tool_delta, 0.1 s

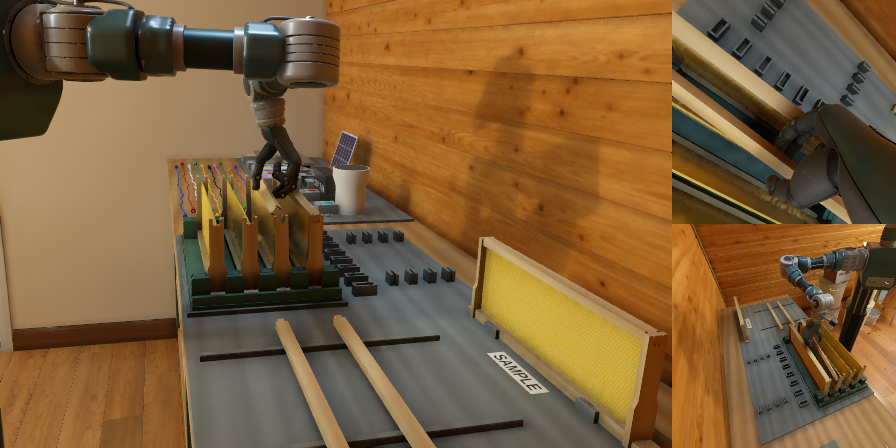R -138 278 1335, -42 90 -11, 87 44 23, 27, tips 15 26 125, 24 68 126, 6 67 126, -10 40 66, -22 39 60. Base. Camera 1323, 1 25 97, 100 -3 0

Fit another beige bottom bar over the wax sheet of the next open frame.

R500502501500500500490t500506500i500493500m500494500r500500500l500500500 B500500500
